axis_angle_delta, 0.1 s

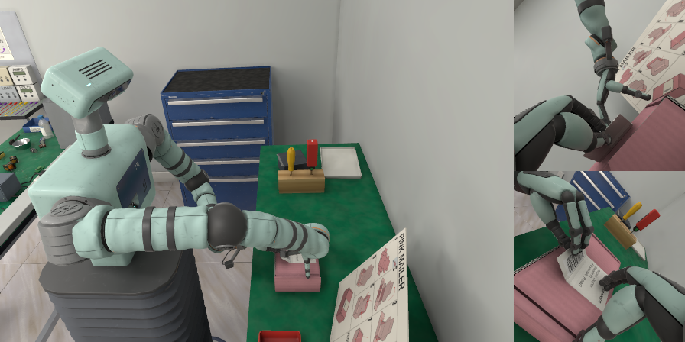R 532 25 911, 1 -3 -100, 7 100 -3, 81, tips 13 -10 103, 18 89 104, 4 90 105. L 451 69 919, 82 -3 -57, -57 7 -82, 0, tips 13 -36 105, 17 -45 105, 4 -44 105. Base. Camera 470 -741 1745, -8 83 -55, 100 6 -6

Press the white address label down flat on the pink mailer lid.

right position: -0.1 -0.1 -0.8; rotation: -0.94 0.33 -0.06 1.6; thumb: 0.0 0.0 0.0; index: 0.0 0.1 0.1; middle: -0.2 -0.1 0.2
left position: 0.0 0.0 0.0; rotation: -0.73 0.60 -0.34 0.1; thumb: 0.0 0.1 0.0; index: 0.0 -0.1 0.0; middle: 0.0 -0.1 0.0
base: 0.0 0.0 0.0
